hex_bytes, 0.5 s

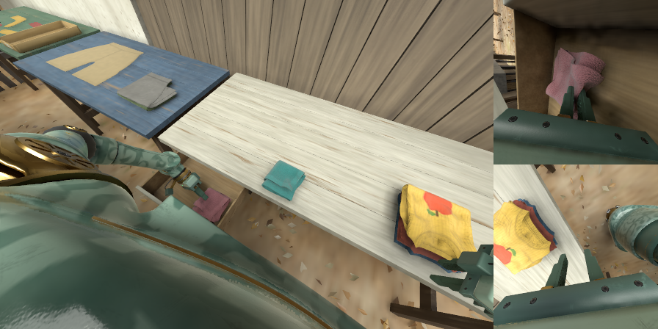R 432 432 5, 7 99 12, -73 13 -67, 32. L -190 689 290, 55 75 -36, -63 66 40, 8. Base. Head 32 56. Camera 1374, 0 83 56, 100 0 0

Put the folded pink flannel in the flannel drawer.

800800800800800800B537FA8F289E800800800F57800800800800800
